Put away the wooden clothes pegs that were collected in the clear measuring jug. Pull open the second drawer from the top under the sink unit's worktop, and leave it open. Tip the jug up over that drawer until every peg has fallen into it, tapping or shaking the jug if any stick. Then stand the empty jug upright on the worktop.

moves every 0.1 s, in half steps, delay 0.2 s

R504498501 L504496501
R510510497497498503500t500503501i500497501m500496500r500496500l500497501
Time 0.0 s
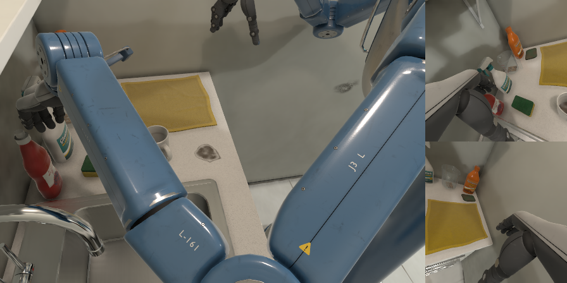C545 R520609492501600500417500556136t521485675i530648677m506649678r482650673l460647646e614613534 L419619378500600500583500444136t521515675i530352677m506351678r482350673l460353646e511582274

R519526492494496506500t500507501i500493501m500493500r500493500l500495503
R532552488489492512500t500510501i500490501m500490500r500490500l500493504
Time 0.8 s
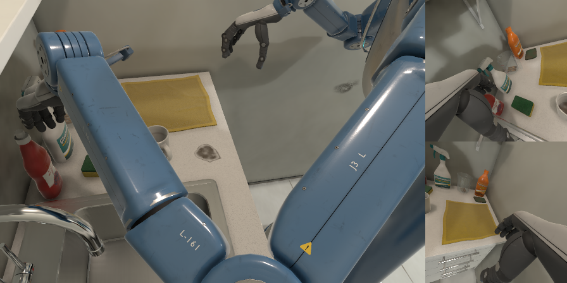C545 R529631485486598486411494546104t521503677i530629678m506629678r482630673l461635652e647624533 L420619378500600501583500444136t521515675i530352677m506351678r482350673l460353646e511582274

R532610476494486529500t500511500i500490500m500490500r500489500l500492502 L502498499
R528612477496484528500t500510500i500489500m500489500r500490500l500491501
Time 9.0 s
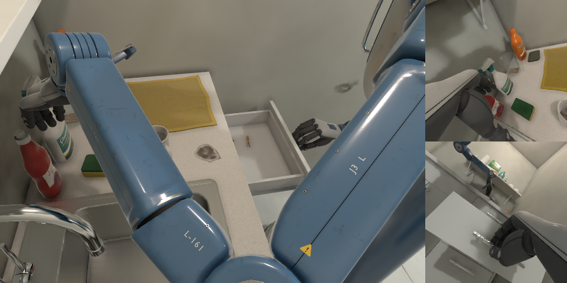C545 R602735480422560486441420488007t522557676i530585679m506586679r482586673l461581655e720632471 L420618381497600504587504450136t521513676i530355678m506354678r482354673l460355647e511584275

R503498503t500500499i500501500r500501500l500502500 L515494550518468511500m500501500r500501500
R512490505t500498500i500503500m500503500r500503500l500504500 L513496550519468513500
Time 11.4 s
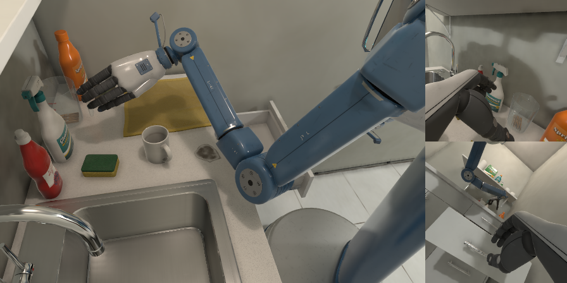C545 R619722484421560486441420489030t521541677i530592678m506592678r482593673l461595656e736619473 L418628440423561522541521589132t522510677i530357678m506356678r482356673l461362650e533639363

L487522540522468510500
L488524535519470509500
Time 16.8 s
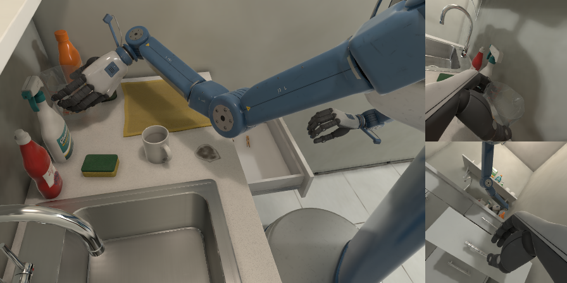C545 R619722484421560485441420489030t521541677i530592678m506592678r482593673l461595656e735619472 L387637451412548505506500600107t522496677i530368678m506368678r482372672l462374655e517618399

L607472522497522503500e558554457
L607472522496526501500e554550452
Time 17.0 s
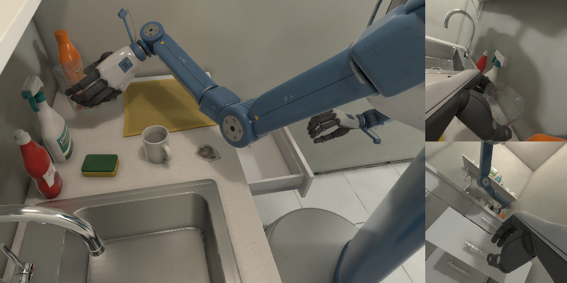C545 R619722484421560485441420489030t521541677i530592678m506592678r482593673l461595656e735619472 L398633454413548509510500599107t522496677i530368678m506368678r482372672l462374655e524625396

L607472522498526501500e554544452
L607472522498526501500e554540456
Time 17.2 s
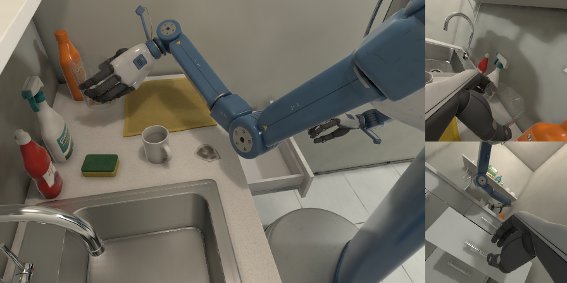C545 R619722484421560485441420489030t521541677i530592678m506592678r482593673l461595656e735619472 L409630457413548516519501598107t522496677i530368678m506368678r482372672l462374655e530631392

L606472524499528502500e550534458
L606472524498530501500e545532457
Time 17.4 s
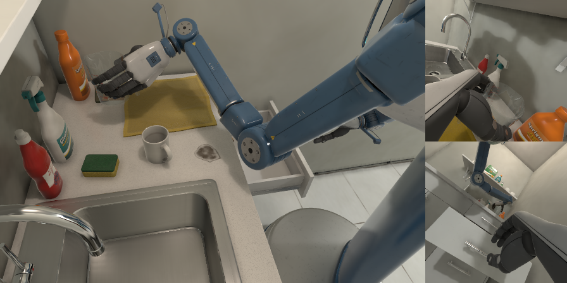C545 R619722484421560485441420489030t521541677i530592678m506592678r482593673l461595656e735619472 L421628459416548524528502596107t522496677i530368678m506368678r482372672l462374655e536636386

L606470524498530501500e542526458
L605470522498530501500e538522461
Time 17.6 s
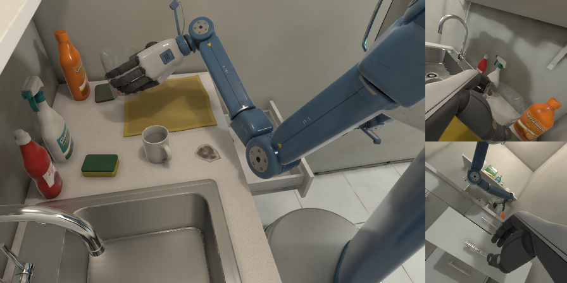C545 R619722484421560485441420489030t521541677i530592678m506592678r482593673l461595656e735619472 L432625463418548532537502593107t522496677i530368678m506368678r482372672l462374655e541639382

L606472524498530501500e536520462
L606472524498530501500e533518465
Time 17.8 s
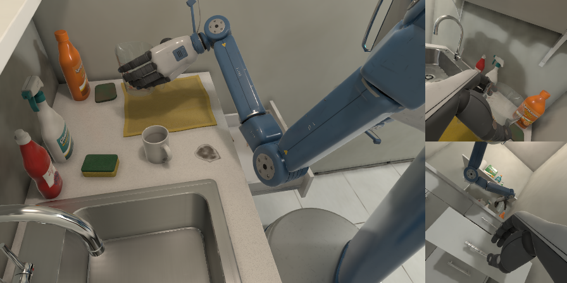C545 R619722484421560485441420489030t521541677i530592678m506592678r482593673l461595656e735619472 L443622466422549540547503588107t522496677i530368678m506368678r482372672l462374655e546642377

L606472524498532501500e529516466
L606472524498532501500e519510465
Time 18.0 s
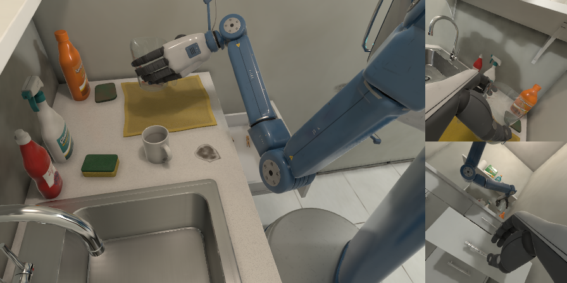C545 R619722484421560485441420489030t521541677i530592678m506592678r482593673l461595656e735619472 L454619469427549547556504583107t522496677i530368678m506368678r482372672l462374655e550644374

L606476524496532501500e487502456
L604480525496532501500e479498458
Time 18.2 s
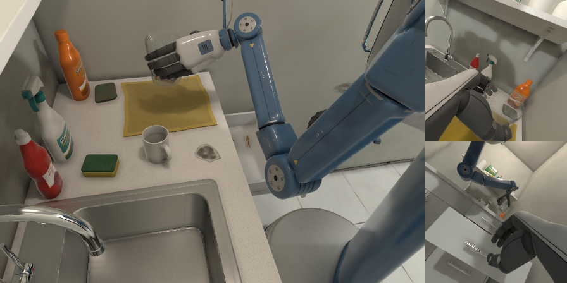C545 R619722484421560485441420489030t521541677i530592678m506592678r482593673l461595656e735619472 L466616472432550554565505576107t522496677i530368678m506368678r482372672l462374655e553646370

L604490527494534500500e494502466
L605496529494534500500e511506474
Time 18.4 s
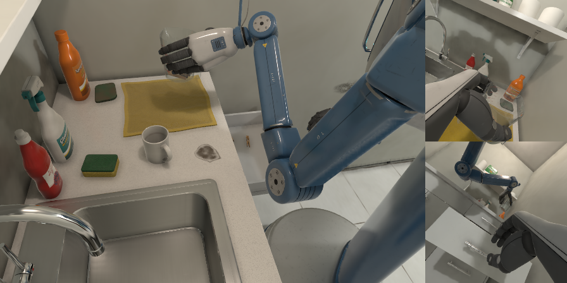C545 R619722484421560485441420489030t521541677i530592678m506592678r482593673l461595656e735619472 L477614475438550561572506569107t522496677i530368678m506368678r482372672l462374655e553647366

L606508531492534502500e515506473
L604518531490534503500e512506471
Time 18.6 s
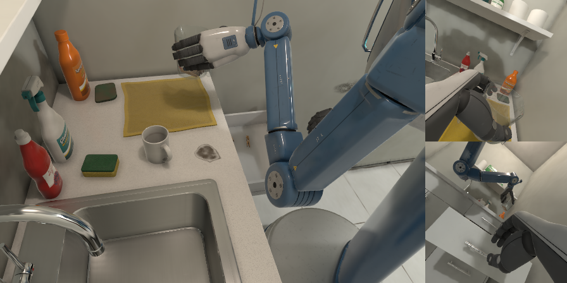C545 R619722484421560485441420489030t521541677i530592678m506592678r482593673l461595656e735619472 L488613478445552566580508560107t522496677i530368678m506368678r482372672l461374655e552647363

L600534532490534503500e510504470
L593548532489532503500e507504469
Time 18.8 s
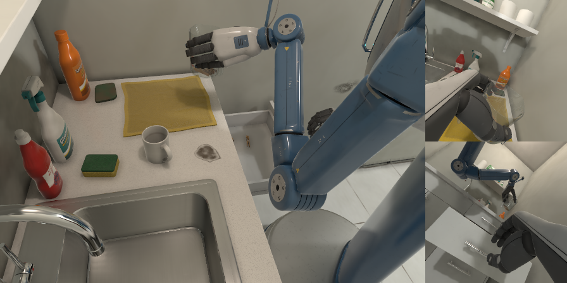C545 R619722484421560485441420489030t521541677i530592678m506592678r482593673l461595656e735619472 L499614482453553570586511550107t522496677i530368678m506368678r482372672l461374655e554647360

L587562530487530504500e505502469
L578572530485528505500e502500472
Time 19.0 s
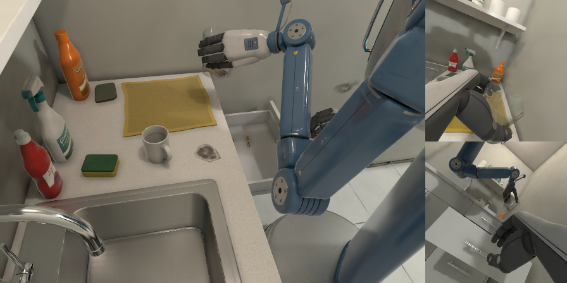C545 R619722484421560485441420489030t521541677i530592678m506592678r482593673l461595656e735619472 L510618485460555573591513540107t522496677i530368678m506368678r482372672l461374655e555648357

L567584528483526505500e500500473
L558592526483522507500e499500477
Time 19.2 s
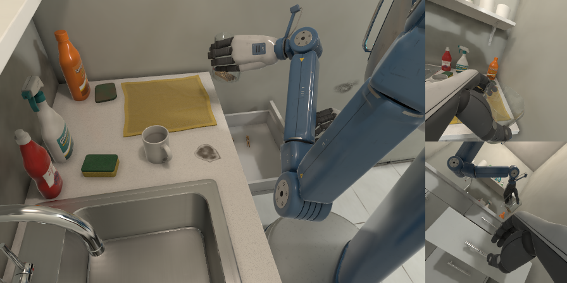C545 R619722484421560485441420489030t521541677i530592678m506592678r482593673l461595656e735619472 L519625489466559573594517530107t522496677i530368678m506368678r482372672l461374655e556648354

L549598523483520507500e499500482
L542602521483518507500e498500486
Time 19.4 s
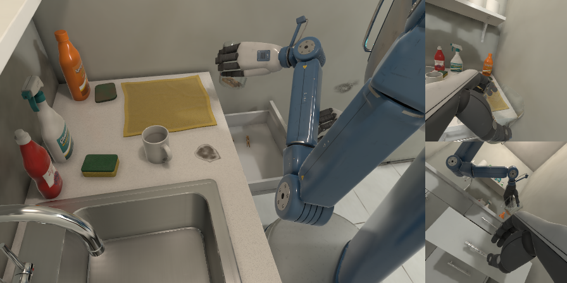C545 R619722484421560485441420489030t521541677i530592678m506592678r482593673l461595656e735619473 L525634492470562572595521521107t522496677i530368678m506368678r482372672l461373655e557648352

L533604519484516509500e498500492
L529608518484512509500e499500498
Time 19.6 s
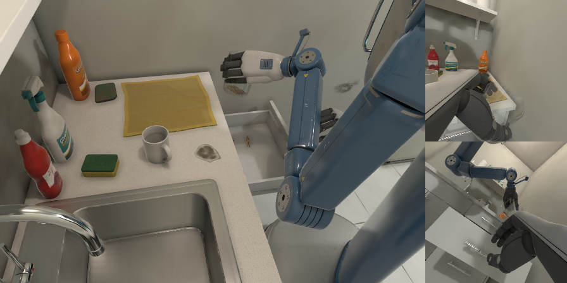C545 R619722484421560485441420489030t521541677i530592678m506592678r482593673l461595656e735619472 L531645495473566570596525513107t522496677i530368678m506369678r482372672l461373655e557648350

L522610516484510509500e499500504
L517608516486510508500e501500510
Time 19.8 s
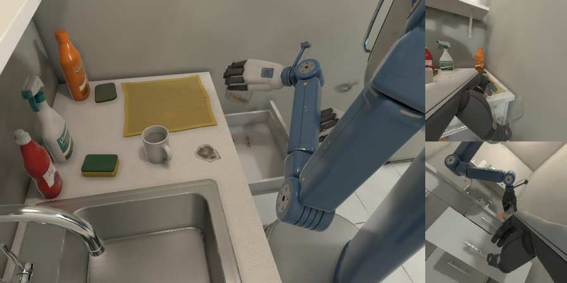C545 R619722484421560485441420489030t521541677i530592678m506592678r482593673l461595656e735619472 L534656497474569568595529507107t522496677i530368678m506369678r482372672l461373655e557648349

L512602513486508508500e502500514
L507592510488506508500e505500517
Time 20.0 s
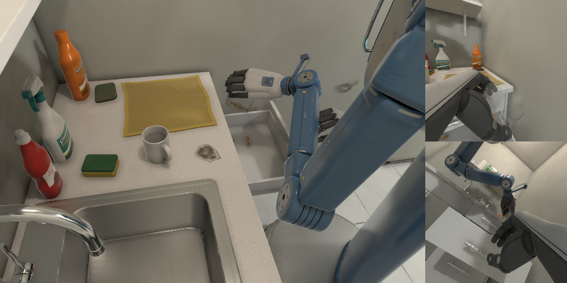C545 R619722484421560485441420489030t521541677i530592678m506592678r482593673l461595656e735619473 L536668499473572565594533502107t522496677i530368678m506369678r482372672l461373655e557648350

L506572506489504505500e503500516
L503548503493502504500
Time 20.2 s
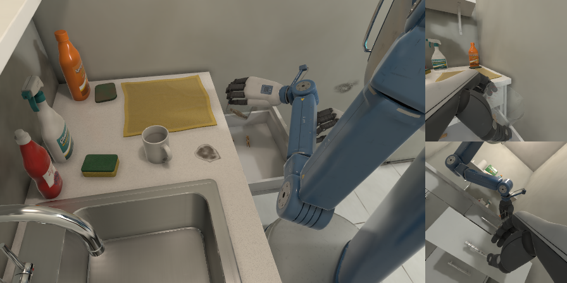C545 R619722484421560485441420489030t521541677i530592678m506592678r482593673l461595656e735619472 L537679500473574562593536498107t522496677i530368678m506369678r482372672l461373655e557649351

L502522499
hold
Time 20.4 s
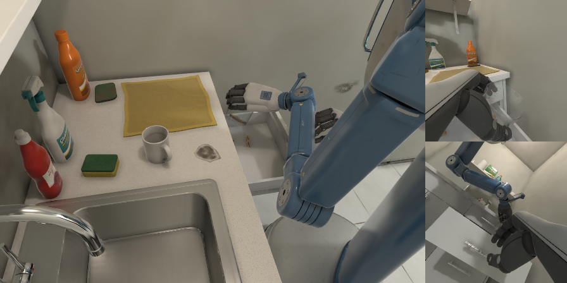C545 R619722484421560485441420489030t521541677i530592678m506592678r482593673l461595656e735619472 L538686501472575560593538496107t522496677i530368678m506369678r482372672l461373655e558649352

hold
hold
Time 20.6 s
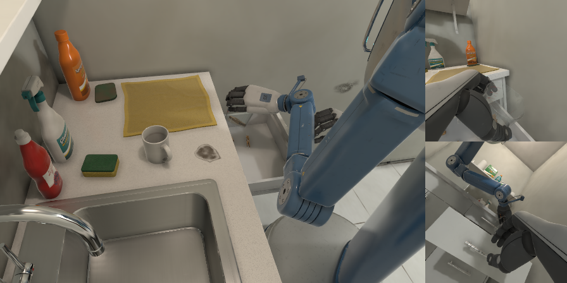C545 R619722484421560485441420489030t521541677i530592678m506592678r482593673l461595656e735619472 L538688501471575559592538496107t522496677i530368678m506369678r482372672l461373655e558649353

L503508482493502504500
L506518465488502510500
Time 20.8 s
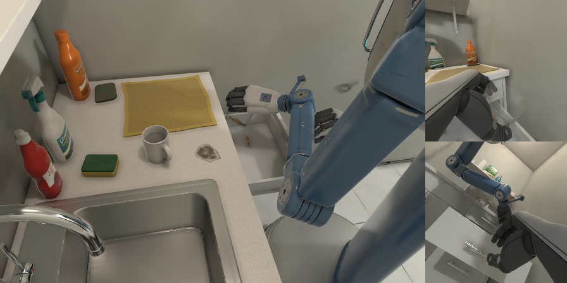C545 R619722484421560485441420489030t521541677i530592678m506592678r482593673l461595656e735619472 L538688501472575559592538496107t522496677i530368678m506369678r482372672l461373655e558649353

L512530444484502515500
L517536432479502521500
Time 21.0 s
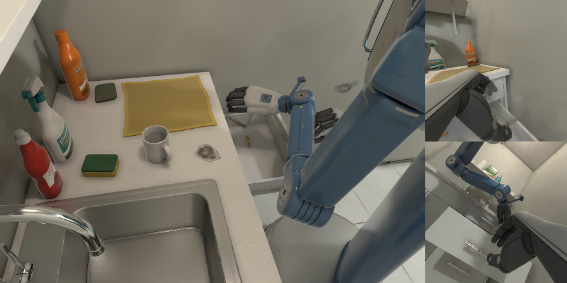C545 R619722484421560485441420489030t521541677i530592678m506592678r482593673l461595656e735619472 L538690499471577557591540494107t522496677i530368678m506369678r482372672l461373655e558649352

L517540426473502523500e503500470
L520538427472502525500e503500474
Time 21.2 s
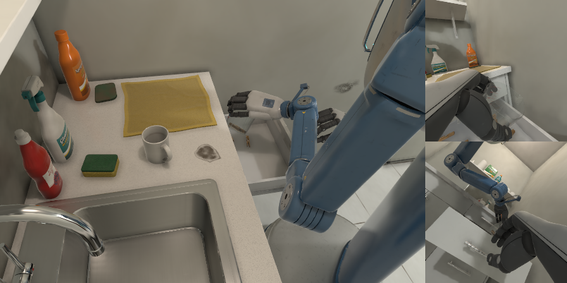C545 R619722484421560485441420489030t521541677i530592678m506592678r482593673l461595656e735619472 L539693493466578552589545490107t522496677i530368678m506369678r482373672l461373655e558649349

L518536430472502525500e506500477
L520534435472502525500
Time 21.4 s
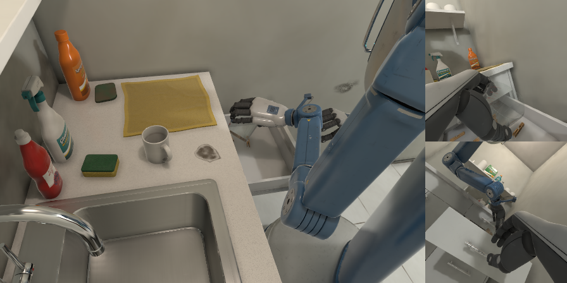C545 R619722484421560485441420489030t521541677i530592678m506592678r482593673l461595656e735619472 L541698485460580545585551485107t522496677i530368678m506369678r482373672l461373655e559649345

L519528440470502526500
L519526444470502526500
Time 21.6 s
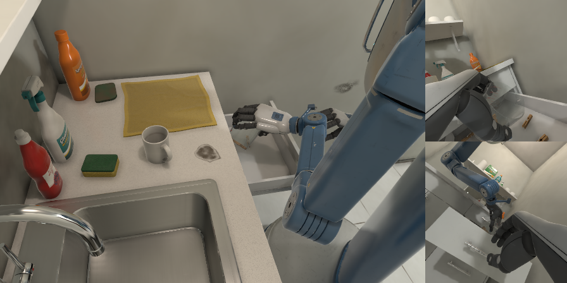C545 R619722484421560485441420489030t521541677i530592678m506592678r482593673l461595656e735619472 L542702477452580538579557479107t522496677i530368678m506369678r482373672l461373655e559649343

L520524448472502523500
L519518452472500523500t499478500i499512501r500503500
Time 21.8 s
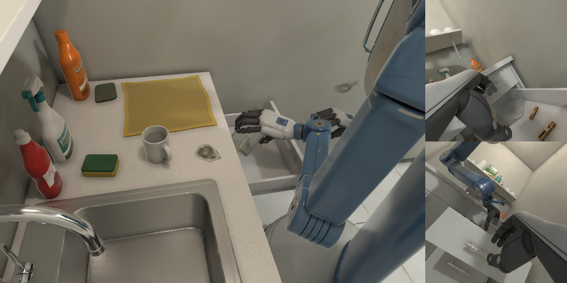C545 R619722484421560485441420489030t521541677i530592678m506592678r482593673l461595656e735619473 L544704471445578530573562472107t522496677i530368678m506369678r482373672l461373655e561649341

L520514456472500525500e511502503
L522512462472502525500
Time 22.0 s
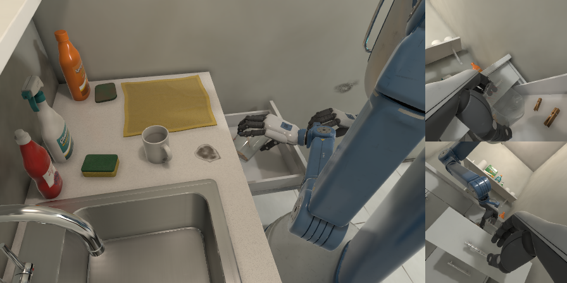C545 R619722484421560485441420489030t521541677i530592678m506592678r482593673l461595656e735619473 L545707465439576522567565465107t523496677i530368678m506369678r482373672l461373655e562649339

L521510464470502526500
L520506469470502526500
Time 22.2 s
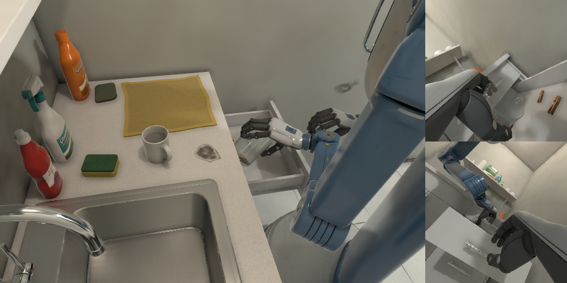C545 R619722484421560485441420489030t521541677i530592678m506592678r482593673l461595656e735619473 L547708461431571515561568459107t522496677i529368678m505369678r482373672l461373655e564649339

L521502473472502525500
L520500475472500525500
